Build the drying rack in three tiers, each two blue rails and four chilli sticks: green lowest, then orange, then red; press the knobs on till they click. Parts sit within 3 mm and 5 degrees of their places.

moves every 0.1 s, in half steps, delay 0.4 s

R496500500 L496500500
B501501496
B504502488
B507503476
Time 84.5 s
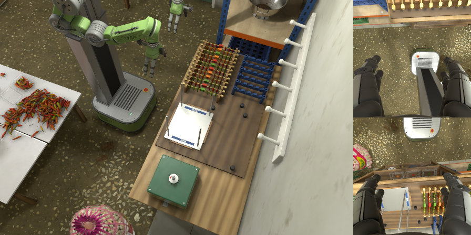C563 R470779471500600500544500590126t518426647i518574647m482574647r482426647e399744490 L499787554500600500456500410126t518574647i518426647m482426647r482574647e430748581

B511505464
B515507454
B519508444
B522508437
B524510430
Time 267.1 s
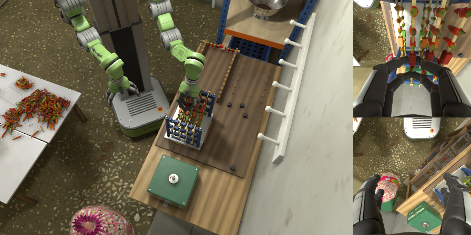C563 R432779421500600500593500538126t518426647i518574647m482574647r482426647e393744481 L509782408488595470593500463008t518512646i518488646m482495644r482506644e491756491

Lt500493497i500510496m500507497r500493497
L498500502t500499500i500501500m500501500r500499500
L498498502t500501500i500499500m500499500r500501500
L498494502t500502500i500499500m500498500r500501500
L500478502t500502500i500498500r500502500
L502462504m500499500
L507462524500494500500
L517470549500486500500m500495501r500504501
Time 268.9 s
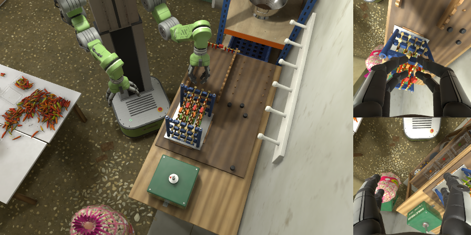C563 R432779421500600500593500538126t518426647i518574647m482574647r482426647e393744481 L526773445501594467600500502016t518516647i518484646m482484646r482516646e489759513

L547542609502462498500
L547542607502462500500
L547544607502462500500
L547546607502462500500
L547546607502462498500
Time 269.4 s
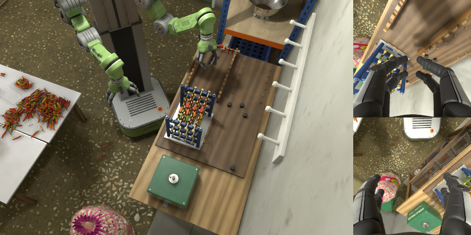C563 R432779421500600500593500538126t518426647i518574647m482574647r482426647e393744481 L540782474512594469593500536017t518516647i518484646m482484646r482516646e481766529

L549544608502462498500
L547544605502464500500
L547544607502462500500
L547544607502462498500
L547544605502464498500
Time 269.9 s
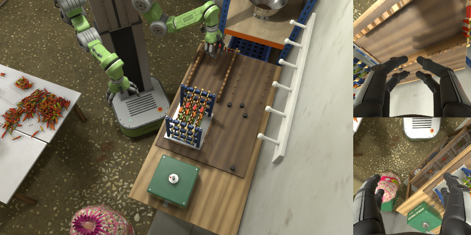C563 R432779421500600500593500538126t518426647i518574647m482574647r482426647e393744481 L553794503522594475575500566017t518516647i518484646m482484646r482516646e475772535

L543542597502466498500
L536536583502470498500
L524532557502478500500
L511526530502488500500
L502516512
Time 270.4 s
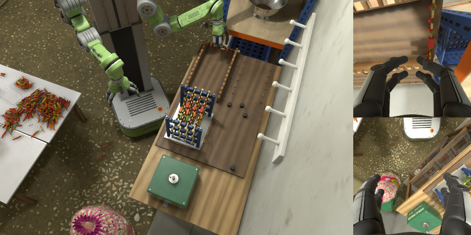C563 R432779421500600500593500538126t518426647i518574647m482574647r482426647e393745481 L567806531528594483549500587017t518516647i518484646m482484646r482516646e477775535

L498504502500498498500
L498498500
hold
L500502502
L498516502
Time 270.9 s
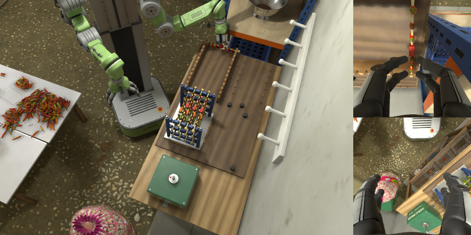C563 R432779421500600500593500538126t518426647i518574647m482574647r482426647e393745481 L572813541530595488537500593017t518516647i518484646m482484646r482516646e480776536

L498532500
L496536498
L498530500
L498518502
hold
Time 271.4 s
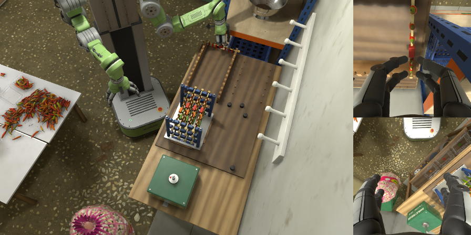C563 R432779421500600500593500538126t518426647i518574647m482574647r482426647e393744481 L572816541530594488537500593017t518516647i518484646m482484646r482516646e480776536

hold
hold
hold
Lt500497500i500502500m500502500r500498500
Lt500495500i500504500m500504500r500495500
Lt500495500i500504500
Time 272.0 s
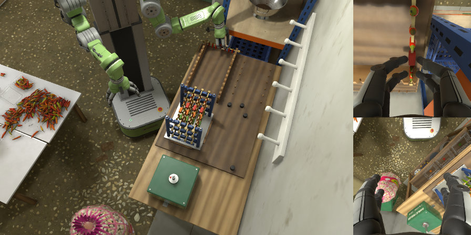C563 R432779421500600500593500538126t518426647i518574647m482574647r482426647e393744481 L572821541531594488537500593017t518516647i518484646m482484646r482516646e478777536

Li500504500m500504500r500496500
Lt500495498i500507498m500505498r500495498
Lt500491495i500514493m500512494r500488494
L498496500t500487493i500520490m500516492r500484491
L498484500i500519491r500488494
L498472502t500486494i500519492m500512495r500488495
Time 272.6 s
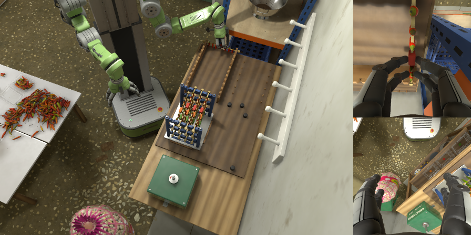C563 R432779421500600500593500538126t518426647i518574647m482574647r482426647e393744481 L572821541531594488537500593011t518513647i518486647m482488646r482511646e478777536

L498466502
L498468502
L498480500
hold
hold
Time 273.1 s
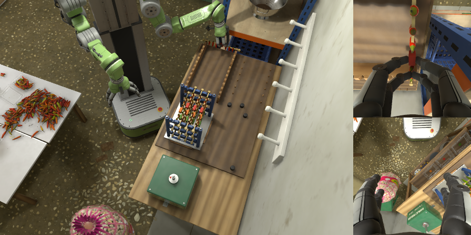C563 R432779421500600500593500538126t518426647i518574647m482574647r482426647e393744481 L572817541531594488537500593008t518512646i518487646m482494643r482505643e479777536

hold
L496474498500504500500
L492448490500508500500
L485426466500518500500
L476418441500528500500
L468420421500532500500
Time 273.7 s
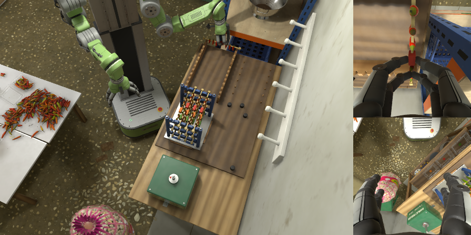C563 R432779421500600500593500538126t518426647i518574647m482574647r482426647e393744481 L572814541531594488537500593008t518511646i518487646m482494644r482505644e479776536

L463428409500534502500
L459438405500536502500
L457444401498536500500
L457450397498534500500
L455452397498534502500
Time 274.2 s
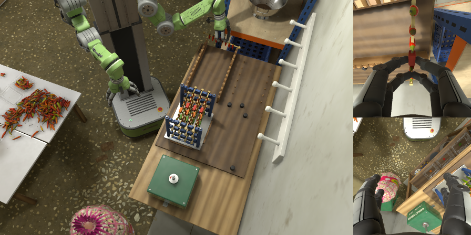C563 R432779421500600500593500538126t518426647i518574647m482574647r482426647e393744481 L567796529528594483554499584008t518511646i518487646m482494644r482505644e481773536

L453454397498536502500
L453456397500534500500
L451458396500534500500
L449458396498536502500
L447460398498534502500
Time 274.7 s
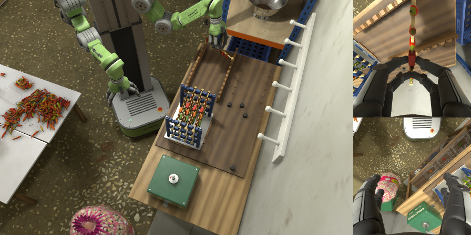C563 R432779421500600500593500538126t518426647i518574647m482574647r482426647e393744481 L555781501521595475578499563008t518511646i518487646m482494644r482505644e482766533

L447464398498534500500
L443468398498534500500
L441470398498534500500
L439476398498534500500
L437482398498536502500
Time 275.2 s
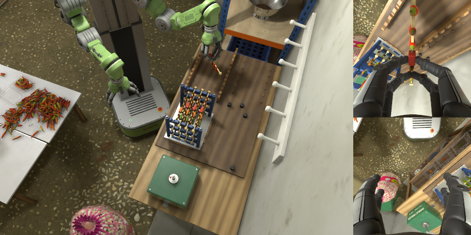C563 R432779421500600500593500538126t518426647i518574647m482574647r482426647e393744481 L542770473512595471594499535008t518511646i518487646m482494644r482505644e485757527

L433488398498536502500
L431494400498534500500
L429502402498534500500
L429510404498534500500
L433520410498532500500
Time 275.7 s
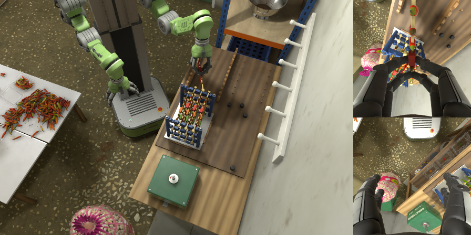C563 R432779421500600500593500538126t518426647i518574647m482574647r482426647e393745481 L526763444502595469600499504008t518511646i518487646m482494644r482505644e489750514

L442530424498528500500
L461544453498520500500
L483556481498512502500
L496560496
L500558502
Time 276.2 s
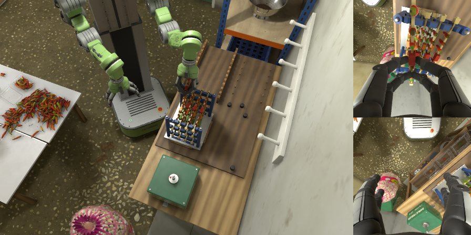C563 R432779421500600500593500538126t518426647i518574647m482574647r482426647e393744481 L508764420493595470597499475008t518511646i518487646m482494644r482505644e488749496

L500544504
L500528502
L500512502
hold
L500502502
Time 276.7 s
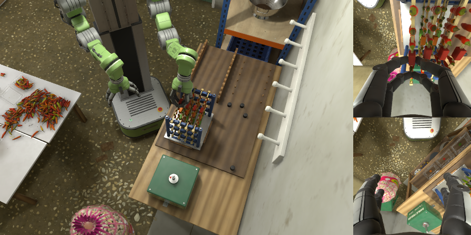C563 R432779421500600500593500538126t518426647i518574647m482574647r482426647e393744481 L501780411488595471593500463008t518511646i518487646m482494644r482505644e487757494

Le493466518
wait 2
Lt500491496i500515494m500509496r500491496
L500500502t500497499i500505498m500503499r500497499
Lt500501500i500499500m500499500r500501500
L500494502t500501500i500499500m500499500r500501500
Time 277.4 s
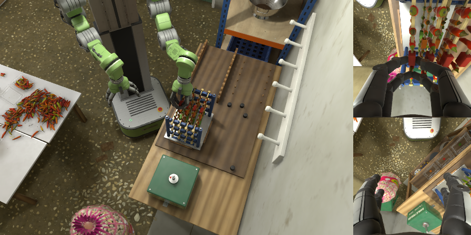C563 R432779421500600500593500538126t518426647i518574647m482574647r482426647e393744481 L501783411488595470593500463009t518512646i518487646m482494644r482506644e487759495

L500472502t500502500i500499500m500498500r500502500
L498448502t500502500i500498500m500498500
L498442502
L498448502i500499500m500497501r500504501
L498468502t500501500m500495501r500506501
Lm500495502r500506502
L500498502m500496501r500505501
Lm500497501r500503501
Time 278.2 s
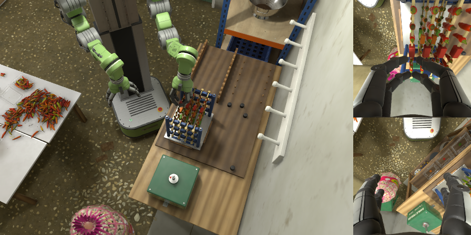C563 R432779421500600500593500538126t518426647i518574647m482574647r482426647e393744481 L501776411488595470593500463014t518515646i518484646m482491644r482508644e487755493

L500498502
hold
L510496510500494500500t500506500i500495500m500493500r500507500
L527494523500486500500t500509500i500492500m500491500r500509500
L553494540498474500500
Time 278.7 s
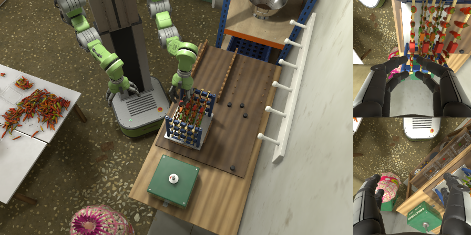C563 R432779421500600500593500538126t518426647i518574647m482574647r482426647e393744481 L501771411488595470593500463016t518516646i518483646m482485646r482515646e488752492

L578496556498462500500
L594500567500456500500
L598504571500454500500e519506539
L598508567500452498500e517506535
L600514563500452498500
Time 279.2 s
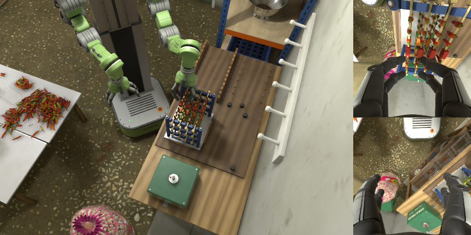C563 R432779421500600500593500538126t518426647i518574647m482574647r482426647e393744481 L508770415491595469596500473030t518524646i518477646m482477646r482523646e489753495

L600524557502452500500
L601534547502452500500
L601548535500452498500
L597562525500452496500
L590574515500452498500
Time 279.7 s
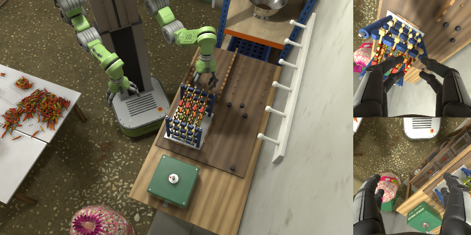C563 R432779421500600500593500538126t518426647i518574647m482574647r482426647e393744481 L535772433506594467599500516033t518525646i518476646m482476646r482524646e495757505

L580584508498452498500
L568594504498452496500
L554602500500454496500
L538610497500454498500
L524610497498454498500
